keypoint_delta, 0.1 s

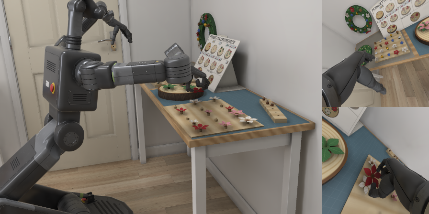R 152 435 1564, 2 100 -6, 98 -1 19, 23, tips 17 20 106, 16 74 108, 6 44 68, -10 41 60, -22 41 54. L -243 237 2045, 0 100 0, -85 0 -52, 96, tips 15 12 123, 21 -106 124, 4 -106 125, -13 -107 122, -28 -104 102. Base. Camera 501, -2 30 95, 100 5 0

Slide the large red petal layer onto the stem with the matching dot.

R493488559521499491490499493t500503499i500497499m500500500r500500500l500500501 L500500500500499500500499500 B500500500
